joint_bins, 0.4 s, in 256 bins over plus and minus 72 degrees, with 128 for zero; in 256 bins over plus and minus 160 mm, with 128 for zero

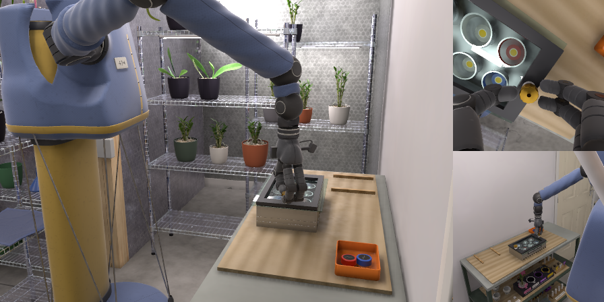R joints 111 41 -134 99 -58 11 -150, 785 -355 106, 0 0 -100, 42 -91 0, 33, tips 0 -29 158, 15 27 160, -15 27 160. Torso joints 762. Base. Camera 871 -1510 551, -21 94 -26, 98 22 -1

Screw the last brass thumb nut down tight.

128 128 128 128 128 128 127 32 128 136 128 128 121 128 128 121 128 128 128 128 128
